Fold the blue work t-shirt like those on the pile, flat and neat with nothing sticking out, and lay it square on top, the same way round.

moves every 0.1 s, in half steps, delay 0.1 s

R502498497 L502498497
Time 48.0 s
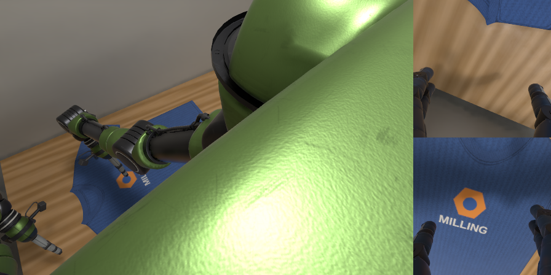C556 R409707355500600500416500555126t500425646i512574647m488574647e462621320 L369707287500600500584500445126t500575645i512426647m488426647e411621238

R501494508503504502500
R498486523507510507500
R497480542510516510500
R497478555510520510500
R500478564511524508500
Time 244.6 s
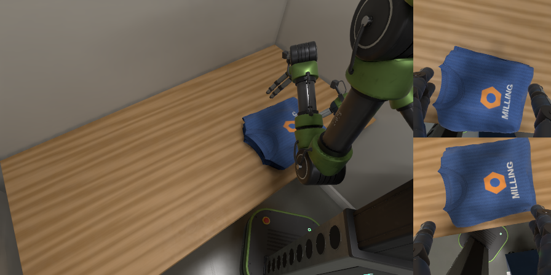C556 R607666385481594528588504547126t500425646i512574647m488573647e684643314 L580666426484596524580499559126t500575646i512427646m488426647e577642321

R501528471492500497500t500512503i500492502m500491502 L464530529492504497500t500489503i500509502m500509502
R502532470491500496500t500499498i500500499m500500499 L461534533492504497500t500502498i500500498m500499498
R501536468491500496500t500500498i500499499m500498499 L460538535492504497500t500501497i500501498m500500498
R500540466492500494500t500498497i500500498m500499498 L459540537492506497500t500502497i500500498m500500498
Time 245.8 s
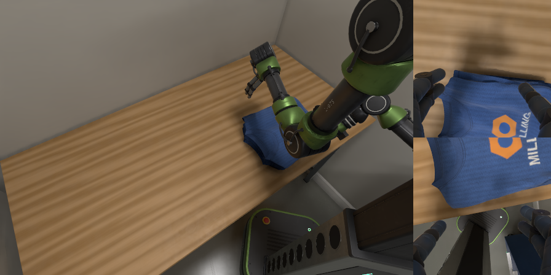C556 R607686370491599514589502546100t500441645i512559647m488557646e689643310 L560687442492599512585501552101t500560646i512443646m488440647e574642345

R496552478492500494500t500505500i500495500m500495500 L476556512494504495500t500495500i500505500m500505500
R496552482492500494500i500495500 L481556506494504495500t500496500i500503500m500505500
R495552484492500497500t500509501i500494501m500493501 L483556503494504498500t500495500i500504500m500505500
R495552486495500496500t500520499i500486500m500485500 L487558501494504498500m500505500
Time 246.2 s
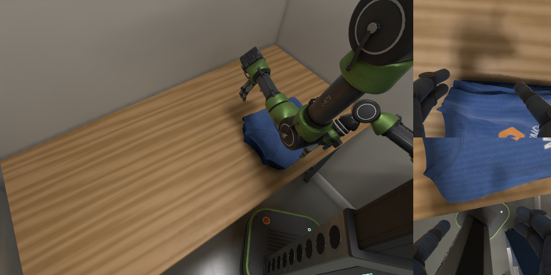C556 R607695366494599509589501546089t500447645i512553647m488552646e688643310 L555697445495600507587501550090t500554646i512448646m488446647e571641351

R495552486495500496500t500501500i500499500m500499500 L487556501495504496500t500492500i500507500m500506500
R495550489495500496500t500496500i500500499m500502500 L488556499495504496500t500498500i500502500m500503500
R495548489495500496500t500494500i500501500m500503500 L490554497t500493500i500506500m500506500
R495546489495500496500t500499500i500499500 L491552499497502498500t500500499i500500501m500502500
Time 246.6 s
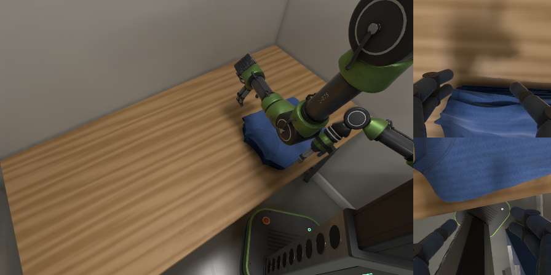C556 R606704364496600505589501546076t500454646i512548647m488546647e687643311 L553707446497600504588501548078t500548646i512453646m488452647e569641355

R495546489495500496500i500499500m500500499 L492550497497502498500t500500499i500501500m500501500
R497544490t500505500i500496500m500496500 L494548498497502498500t500501500m500501500
R498540493496500499500t500501500i500498500m500499500 L495544496i500501500
R499536494t500506500i500495500m500495500 L497542498498502499500
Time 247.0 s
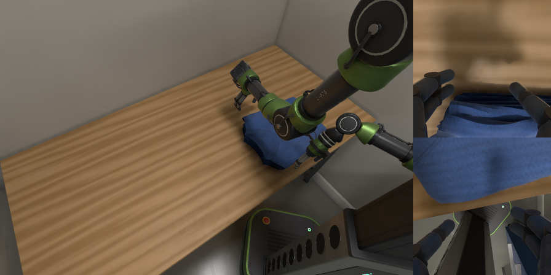C556 R605712363499600503589500545076t500454646i512546647m488546646e685643313 L551716446499600502588500547076t500547645i512455647m488454647e568640358

R499534494497500498500t500499500i500499500m500499500 L497538498498502499500t500499500
R499532494 L497534498m500501500
R499526494498500499500i500501500m500501500 L498530496
R500516497 L500518497
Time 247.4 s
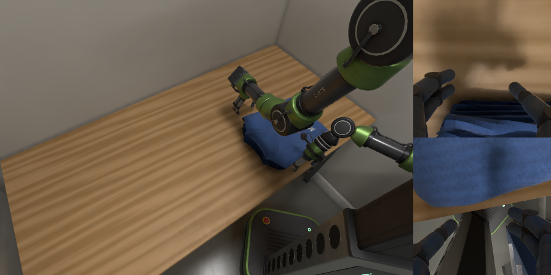C556 R604718362500600501589500546071t500455646i512543647m488543647e684643315 L551723445500600500589500546074t500546645i512455647m488455647e566638361

Ri500501500m500501500 L502508497500500500500
R501502498
L502498497
hold
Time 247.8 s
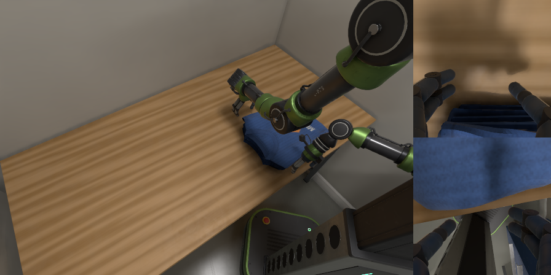C556 R604720362500600500589500545073t500454646i512544647m488544647e683643315 L551726445500600500589500546074t500546645i512455647m488455647e566638363

hold
R503498500 L504494498
R503496502 L507490498
R505496506 L511484495
R504494508 L513480492
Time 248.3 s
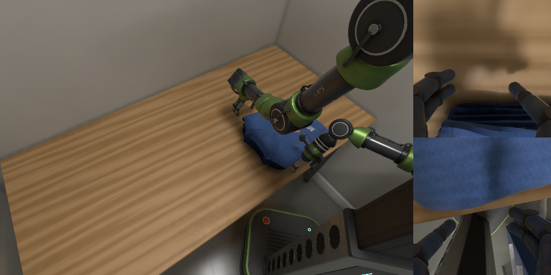C556 R604720363500600500589500545073t500454646i512544647m488544647e683643315 L551725445500600500589500545074t500546645i512455647m488455647e566638362

R506494509 L513478492
R506494509 L514480491498500499500
R505496511 L515482489
R503496510 L515484489
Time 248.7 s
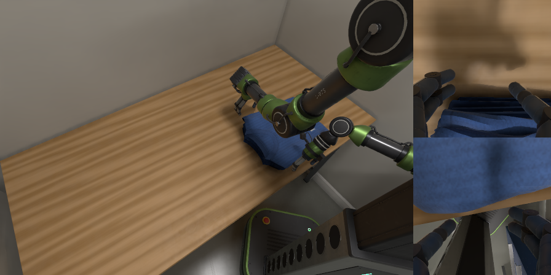C556 R605719364500600500589500545073t500454646i512544647m488544647e683643315 L553722444500600500589500546074t500546645i512455647m488455647e567639360

R500496510 L514488488
R499496509 L512492487
R497498508 L512494484
R497498508 L513496482
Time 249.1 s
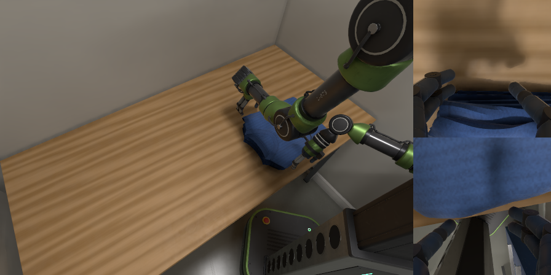C556 R605719367500600500589500546073t500454646i512544647m488544647e682643316 L555720443500600500589500546074t500546645i512455647m488455647e568640357

R497498508 L513496482
R496496509 L513496482
R496498509 L513496482
R496498509 L513496485
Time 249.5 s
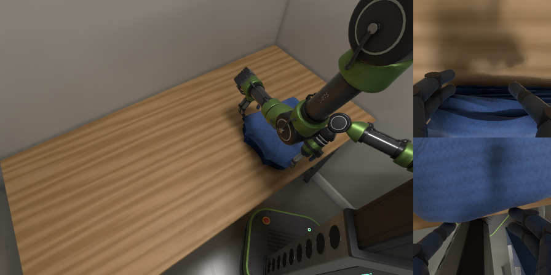C556 R604719368500600500589500545073t500454646i512544647m488544647e681643318 L557720440500600500589500546074t500546645i512455647m488455647e570641354

R497498508 L513496485
R497498508 L512498484
R495498506 L512498484
R495498506 L511498485
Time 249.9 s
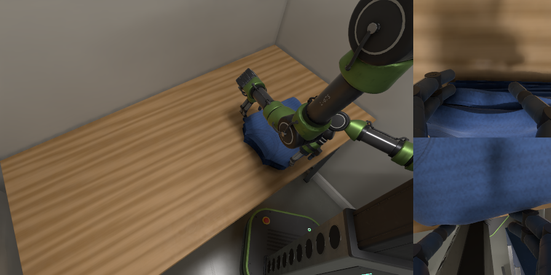C556 R603718370500600500589500545073t500454646i512544647m488544647e679643319 L559720438500600500589500546074t500546645i512455647m488455647e571641351

R495498506 L509498487
L508498489
R499500502
hold
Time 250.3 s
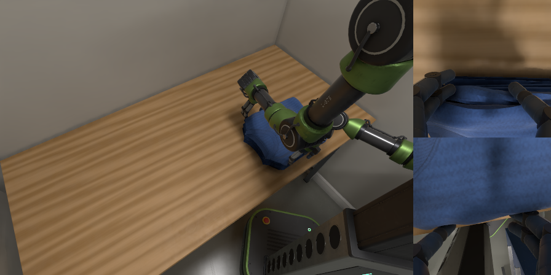C556 R602718371500600500589500545073t500454646i512544647m488544647e678642320 L560720436500600500589500546074t500546645i512455647m488455647e572642349

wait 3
R506498492 L497498500
R509498487 L494498505
R514498481 L492498511
R515498479 L489498515
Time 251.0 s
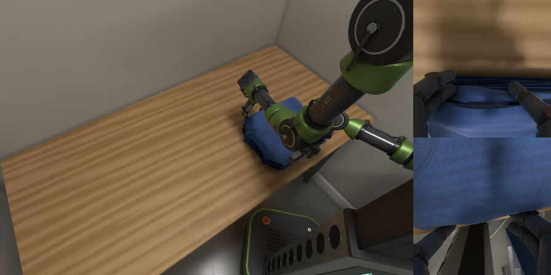C556 R603718371500600500589500545073t500454646i512544647m488544647e679642319 L560720436500600499589500546074t500546645i512455647m488455647e572642349

R514498478498500499500 L489496515
R514500478 L489496515
R514500478 L491494516502500501500
R514498481 L492494514
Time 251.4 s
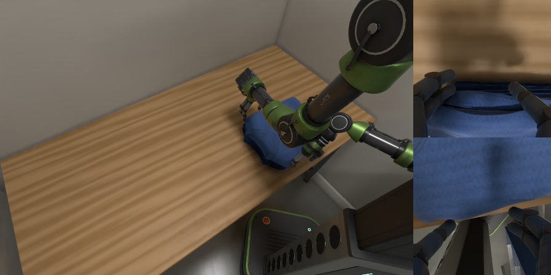C556 R605718367500600500589500545073t500454646i512544647m488544647e681643317 L558719439500600499589500546074t500546645i512455647m488455647e571641352

R512492484 L493490510
R511486488502500501500t500499500i500501500m500501500 L495484506502500501500t500501500m500499500
R509474491504500501500 L499470504503498502500
R509460494t500498500i500502500m500502500 L502456504505498504500t500502500i500498500m500498500
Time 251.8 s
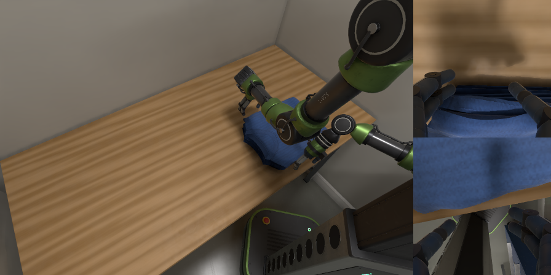C556 R607717365500600500589500545073t500454646i512544647m488544647e684643315 L557718441500600500589500546074t500546645i512455647m488455647e570641354

R511448495505500504500i500502500m500502500 L505442504505498504500
R512440497506500505500t500497500i500503500m500503500 L505436504505498504500t500502500i500497500m500498500
R510440500506500505500t500498500 L506436502506496505500m500498500
R509442501506500505500t500496500i500504500m500504500 L507438500506496505500t500503500i500497500m500496500
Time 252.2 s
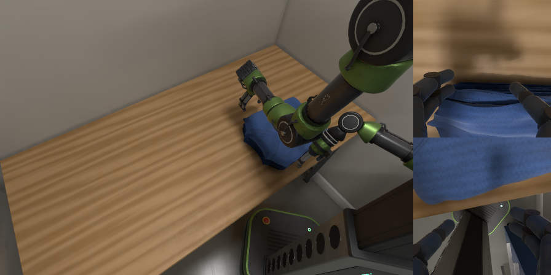C556 R608710364498600502589500545077t500452646i512546647m488546647e687643312 L557710442498600503588501547077t500548645i512453647m488454647e571641352

R506444505506500505500 L512440497506496505500t500503500i500497500m500497500
R506444509508500506500t500496500i500504500m500504500 L515442493508496503500t500504500i500496500m500496500
R505446514509500504500t500497500i500504500m500504500 L520444490508494503500t500504500i500496500m500496500
R505446516511500505500t500496500i500505500m500505500 L522444486508494503500t500504500i500496500
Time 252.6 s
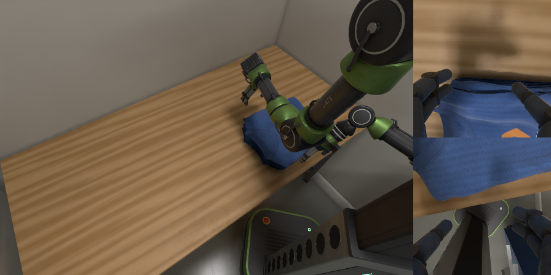C556 R609700366495600506589501545085t500448646i512550647m488550647e689643309 L558700442495600507587501549084t500551645i512450647m488450647e573642348

R503448520511500505500t500495500i500505500m500505500 L526446482506494505500t500505500i500495500m500495500
R504448522511500508500i500504500m500504500 L530446480508494506500
R501450526511500508500t500494500i500506500m500506500 L532448476508494506500t500507500i500493500m500493500
R500450527511500508500 L535450476509494504500t500504500i500496500m500496500
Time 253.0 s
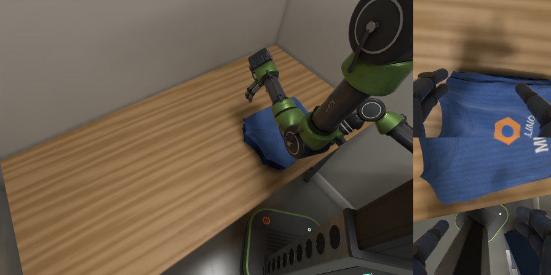C556 R610692369492599512589502546095t500443646i512555647m488555647e690643308 L562691440492599511586501552094t500556645i512445647m488445647e575643342

R499452529511500508500t500493500i500507500m500507500 L534452473508494503500t500507500i500493500m500492500
R499452532512500507500 L536454471508494503500t500504500i500496500m500496500
R499454532512498507500t500493500i500508500m500508500 L536456471508494503500t500508500i500492500m500492500
R500458530511498505500i500505500m500505500 L537458470508494503500t500504500i500496499m500496499
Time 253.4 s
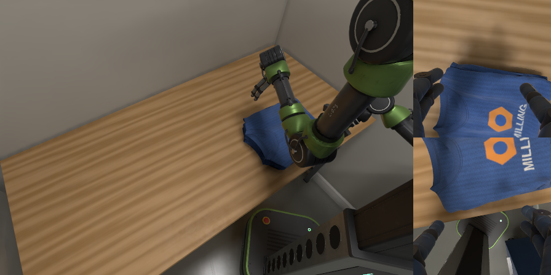C556 R609683374487597519589503546110t500436646i512563647m488562647e689643308 L568683436490598515584500555109t500563645i512438647m488438647e577643335

R499460529510500507500t500493500i500507500m500507500 L534460470508494503500t500507500i500493499m500493499
R497464528510500507500 L533464472508494503500t500504500m500496500
R497466525510500507500t500494500i500505500m500505500 L532468474508496503500t500506500i500493500m500493500
R498472523508500506500m500503500 L526472477506496502500t500504500
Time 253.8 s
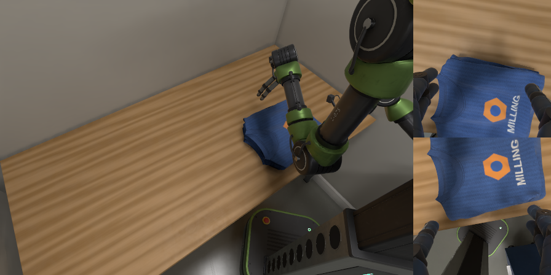C556 R609677380483596524589504546126t500428646i512571647m488571647e688643310 L573677432487597519582500558124t500571645i512430646m488430646e578643328

R499480514 L519480484
L509488491502498501500
hold
hold
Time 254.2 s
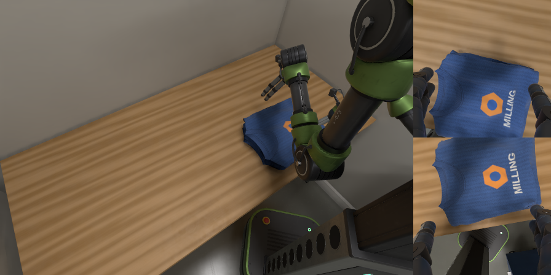C556 R609673383481594528588504547126t500424646i512574647m488574647e687643311 L577673429486597521581499559126t500575645i512426646m488426646e578642324

hold
R505508506498500499500 L512508501498500499500
R511518515497502498500 L524518508497500498500
R517528527494504495500 L537528514494502495500
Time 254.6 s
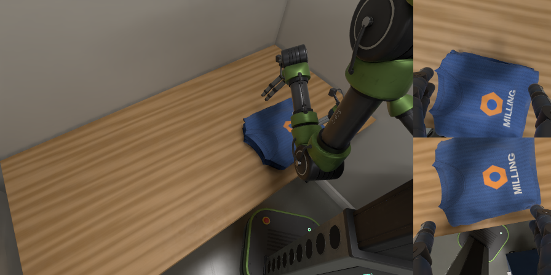C556 R609673384481594527588504547126t500424646i512574647m488574647e687643311 L578674430486597521580499559126t500575645i512426647m488426646e578642324

R521534532491506496500 L541534518492502494500
R523538536489506495500 L545536520492502494500
R523540536489506495500 L546540521490502493500
R523544536488506493500 L549544521490502493500
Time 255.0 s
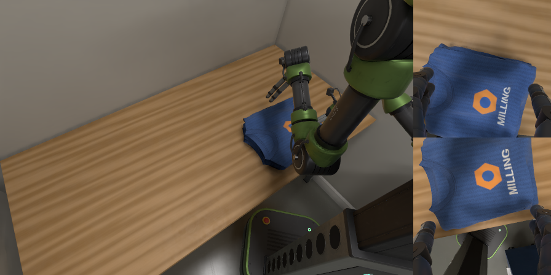C556 R612679389484596523590504544126t500424646i512574647m488574647e685643314 L585679433489598516581500559126t500575645i512426647m488426646e577643328

R523548536489506492500 L549548521490502493500
R521550535490506493500 L546550519490502493500
R521552532490506493500 L541550518490502493500
R519552529489506495500 L538552515490500493500
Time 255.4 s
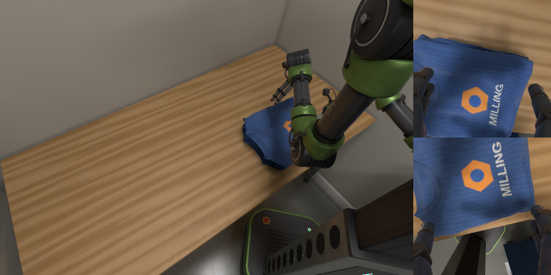C556 R616688396489598516591504540126t500424646i512574647m488574647e682643319 L592688436492599510582500558126t500575645i512426647m488426646e577643334

R517552527492506494500 L535552513492500494500
R515550523492506494500 L529552511494500495500
R513550519494506495500 L526550509495502494500
R510548517494504495500 L522548506495502494500
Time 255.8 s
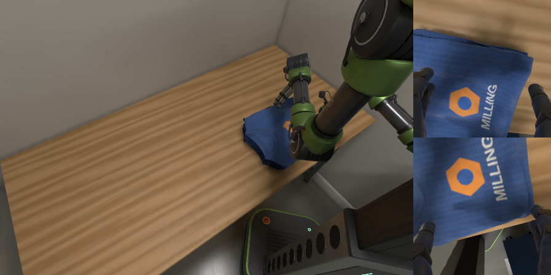C556 R619697400493599511593503537126t500424646i512574647m488574647e680642323 L598697439496600505582501558126t500575645i512426647m488426646e577643339

R508546513495504496500 L521546505495502494500
R507542510495504496500 L516542505495500496500
R507540507 L513540502495500496500
R505536506497502498500 L509534501
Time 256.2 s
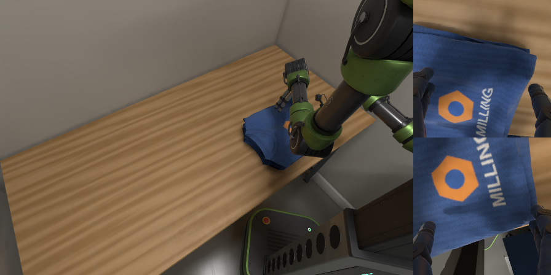C556 R620704403495600508594502535126t500424646i512574647m488574647e678642327 L601705440499600502582500557126t500575645i512426647m488426646e578643343

R504530505497502498500 L507528500
R502518501 L504518498498500499500
hold
L501502498
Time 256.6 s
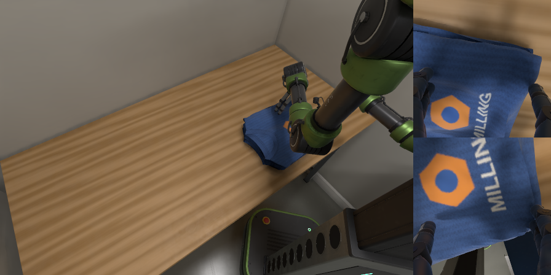C556 R621709404496600506594501534126t500424646i512574647m488574647e677641330 L602709441500600500582500557126t500575645i512426647m488426646e578642345

hold
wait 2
R501502498 L501500498
R501506498 L501504498
R501510498 L501508498500502500500
